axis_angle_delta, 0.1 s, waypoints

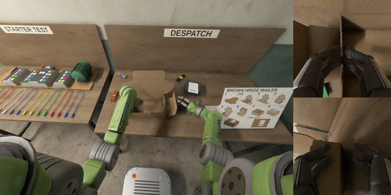R 607 -220 862, 67 68 -31, 3 -44 -90, 52, tips 18 -34 146, 18 34 147, -18 34 147, -18 -34 146. L 563 125 850, 32 1 -95, 3 -100 0, 0, tips 19 4 145, 18 -7 146, -18 -7 143, -18 7 143. Base. Camera 105 2 1556, 61 3 -79, 5 -100 0

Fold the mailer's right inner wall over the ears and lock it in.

right position: 0.1 4.7 0.9; rotation: 0.25 0.42 0.87 6.0; gripper: 5.3; thumb: 0.0 0.0 0.0; index: 0.0 0.0 0.0; middle: 0.0 0.0 0.0; ring: 0.0 0.0 0.0
left position: 0.0 0.1 -0.9; rotation: -0.14 0.98 -0.16 0.9; gripper: 0.1; thumb: -0.1 -3.0 -2.2; index: 0.0 4.3 -3.5; middle: 0.0 1.4 -0.7; ring: 0.0 -1.5 -0.7
base: 0.1 0.0 0.0
